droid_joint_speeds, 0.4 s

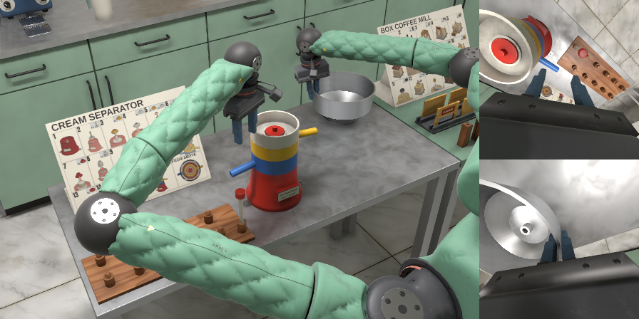R joints 104 28 -106 65 -80 92 -129, 988 -233 107, -3 -12 -99, 27 95 -12, 10. L joints 113 50 -88 112 -69 102 -92, 669 212 286, 0 0 -100, -41 91 0, 50. Torso joints 462. Base. Camera -320 736 1046, 71 -36 -60, -48 -88 -3

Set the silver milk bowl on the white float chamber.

[0.00, 0.00, 0.00, 0.00, 0.00, 0.00, 0.00, 1.00, -0.04, 0.45, -0.01, 0.23, -0.08, 0.04, -0.22, 0.55, 0.000, 0.000, 0.000, 0.000]
